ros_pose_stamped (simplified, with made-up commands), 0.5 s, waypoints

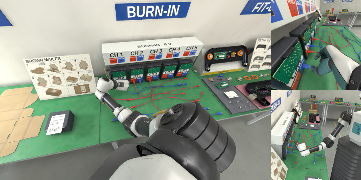R 494 -454 72, 39 -48 -79, -73 -68 6, 13, tips 14 28 124, 15 67 126, 6 44 70, -10 41 61, -21 39 57. Base. Head -49 49. Camera 55 -62 688, 42 -50 -76, -75 -66 2
pose: {position: {x: 0.4943, y: -0.4536, z: 0.0720}, orientation: {x: 0.872, y: -0.366, z: 0.287, w: 0.157}}
gripper: {position: 0.0128}
thumb: {thumb_x: 0.0142, thumb_y: 0.0279, thumb_z: 0.1241}
index: {index_x: 0.0150, index_y: 0.0672, index_z: 0.1256}
middle: {middle_x: 0.0061, middle_y: 0.0441, middle_z: 0.0698}
ring: {ring_x: -0.0099, ring_y: 0.0407, ring_z: 0.0614}
little: {little_x: -0.0212, little_y: 0.0395, little_z: 0.0567}
base: {forward: 0.0000, left: 0.0000, turn_left: 0.000}
head: {pan: -0.851, tilt: 0.848}

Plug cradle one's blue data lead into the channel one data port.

pose: {position: {x: 0.3982, y: -0.4826, z: 0.0942}, orientation: {x: 0.974, y: -0.134, z: 0.098, w: 0.154}}
thumb: {thumb_x: 0.0144, thumb_y: 0.0282, thumb_z: 0.1242}
index: {index_x: 0.0148, index_y: 0.0665, index_z: 0.1255}
middle: {middle_x: 0.0064, middle_y: 0.0443, middle_z: 0.0731}
ring: {ring_x: -0.0098, ring_y: 0.0405, ring_z: 0.0658}
little: {little_x: -0.0213, little_y: 0.0395, little_z: 0.0587}
base: {forward: -0.0001, left: 0.0001, turn_left: 0.000}
